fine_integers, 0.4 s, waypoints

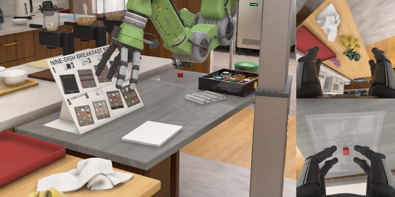R 395 -655 77, 0 0 -100, 41 91 0, 43, tips 18 -29 147, 18 29 147, -18 29 147, -18 -29 147. L 254 632 323, 27 26 -93, -69 72 0, 126, tips 18 74 147, 18 -74 147, -18 -74 147, -18 74 147. Base. Camera -228 1808 642, 30 -91 -28, -95 -31 0
39494,-65488,7750,-6588,-30676,-2,4261,1835,-2945,14703,1842,2916,14659,-1842,2921,14688,-1842,-2934,14688,25424,63202,32252,-10405,25743,2012,12610,1842,7400,14657,1842,-7406,14655,-1842,-7406,14654,-1843,7407,14654,0,0,0

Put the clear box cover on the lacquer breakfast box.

39257,-65298,3295,-6239,-30827,10,4239,1835,-2943,14707,1842,2920,14630,-1842,2930,14694,-1842,-2941,14694,25453,63174,32268,-10402,25738,2017,12610,1842,7400,14657,1842,-7407,14654,-1842,-7406,14654,-1842,7408,14654,11,-4,-1
